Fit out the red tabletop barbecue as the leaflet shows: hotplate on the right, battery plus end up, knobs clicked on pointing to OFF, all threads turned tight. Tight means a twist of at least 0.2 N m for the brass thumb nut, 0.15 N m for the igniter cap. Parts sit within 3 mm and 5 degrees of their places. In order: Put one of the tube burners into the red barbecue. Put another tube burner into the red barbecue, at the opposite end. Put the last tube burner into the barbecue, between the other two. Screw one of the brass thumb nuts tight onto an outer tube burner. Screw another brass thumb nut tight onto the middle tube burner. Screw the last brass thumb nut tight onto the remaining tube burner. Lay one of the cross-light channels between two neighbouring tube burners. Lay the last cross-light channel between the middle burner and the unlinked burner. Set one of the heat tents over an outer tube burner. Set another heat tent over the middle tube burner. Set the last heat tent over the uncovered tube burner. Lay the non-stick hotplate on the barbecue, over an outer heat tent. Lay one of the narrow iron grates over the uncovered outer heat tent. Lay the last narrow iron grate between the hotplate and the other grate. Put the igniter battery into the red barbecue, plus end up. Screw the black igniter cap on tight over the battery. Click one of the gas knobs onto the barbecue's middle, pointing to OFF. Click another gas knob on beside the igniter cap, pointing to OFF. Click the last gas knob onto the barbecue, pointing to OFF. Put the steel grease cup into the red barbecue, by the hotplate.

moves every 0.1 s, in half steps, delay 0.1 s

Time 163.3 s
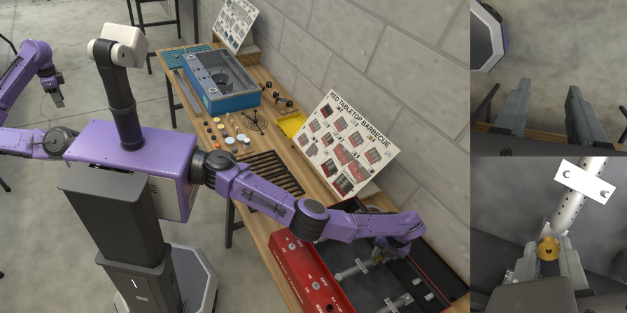C547 R638742364500600500415500552025e557667353 L334687490500600500457500590040e303672423

hold
R498498500500500500510
R498498500500498500507
hold
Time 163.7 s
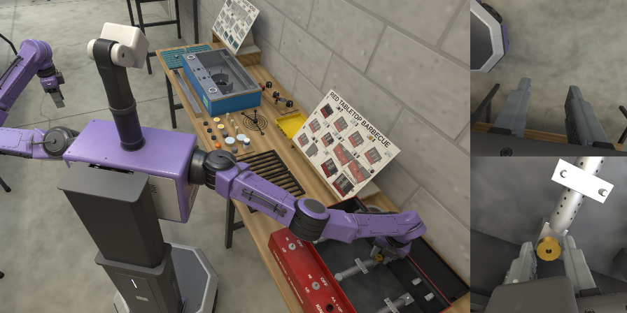C547 R638742364500600500415500553034e557667353 L334687490500600500457500590040e303672423

hold
R500500500500492500500
R500500500500456500500
R500500500500410500500e495520495
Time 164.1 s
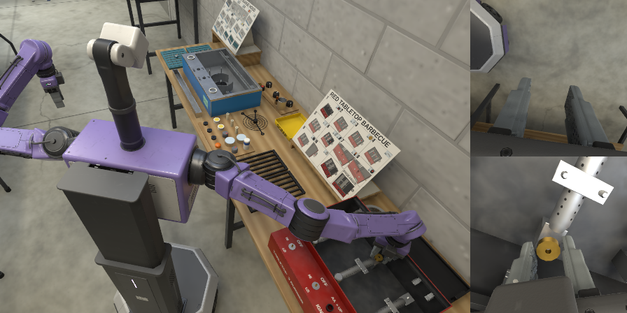C547 R638742363500600500414500551032e557667353 L334687490500600500457500590040e303672423

R500500500500376500500
R500500500500366500500
R500500500498364500500
R500500500498364500500e498522498
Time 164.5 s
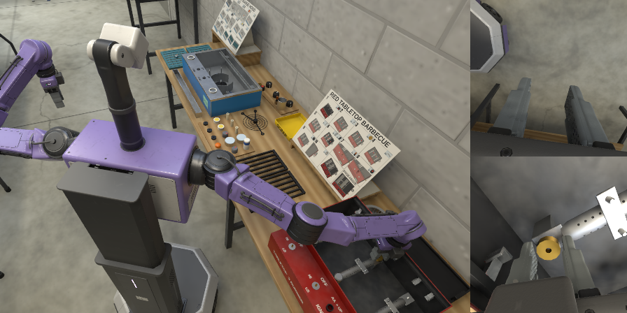C547 R638742364500600500401500483032e556670352 L334687490500600500457500590040e303672423

R498500500498362500500
R500500500500362500500
R500500498500362500500e498526500
R500500500500364500500
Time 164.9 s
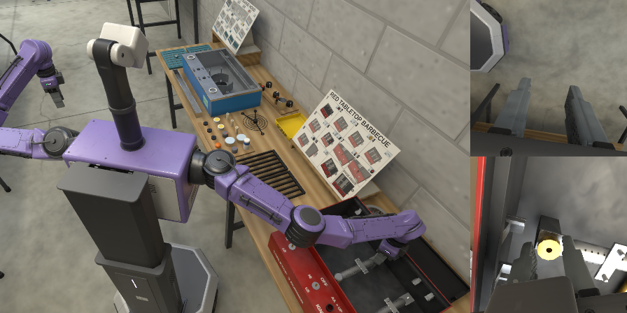C547 R638742364500600500446500416031e555673352 L334687490500600500457500590040e303672423

R500500500500364500500
R500500500498364500500e498520502
R500498500498364500500
R500500500498364500500
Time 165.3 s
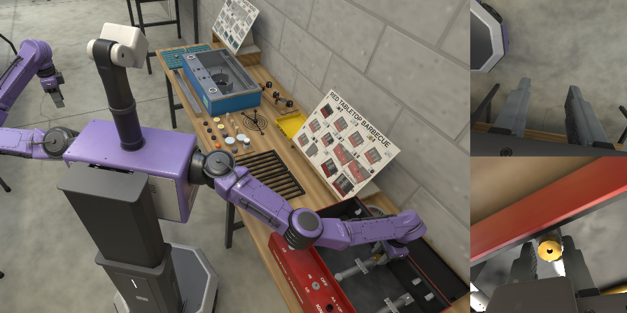C547 R638742363500600500524500403032e555677352 L334687490500600500457500590040e303672423

R500500500500362500500e496516502
R500500500500362500500
R500500500500362500500e498522504
R500500500498364500500
